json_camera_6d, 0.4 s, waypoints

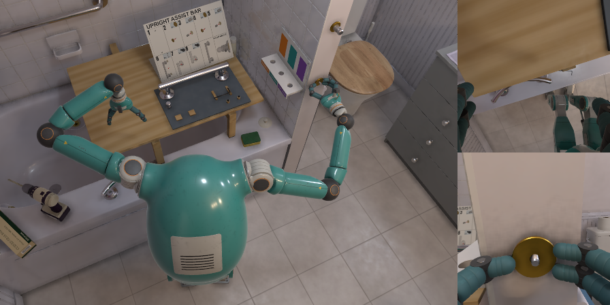R 405 -319 1749, -39 -81 45, 92 -32 22, 36, tips 0 -27 129, 12 27 131, -12 26 131. L -440 -141 1671, -1 52 85, 100 -5 5, 126, tips 0 75 145, 12 -74 147, -12 -74 147. Base. Camera 2329, 2 -53 -85
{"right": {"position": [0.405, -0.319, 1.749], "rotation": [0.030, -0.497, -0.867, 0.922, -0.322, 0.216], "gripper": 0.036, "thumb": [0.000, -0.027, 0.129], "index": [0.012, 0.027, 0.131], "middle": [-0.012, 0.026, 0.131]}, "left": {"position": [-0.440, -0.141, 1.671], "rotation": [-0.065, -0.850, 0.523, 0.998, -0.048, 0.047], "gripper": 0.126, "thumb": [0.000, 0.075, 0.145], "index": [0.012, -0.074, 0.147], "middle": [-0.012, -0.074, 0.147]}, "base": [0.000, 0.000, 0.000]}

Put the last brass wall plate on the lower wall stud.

{"right": {"position": [0.402, -0.324, 1.752], "rotation": [0.029, -0.498, -0.867, 0.922, -0.322, 0.216], "gripper": 0.021, "thumb": [0.000, -0.015, 0.124], "index": [0.012, 0.015, 0.126], "middle": [-0.012, 0.015, 0.126]}, "left": {"position": [-0.440, -0.141, 1.671], "rotation": [-0.065, -0.850, 0.523, 0.998, -0.048, 0.047], "gripper": 0.126, "thumb": [0.000, 0.075, 0.145], "index": [0.012, -0.074, 0.147], "middle": [-0.012, -0.074, 0.147]}, "base": [0.000, 0.000, 0.000]}
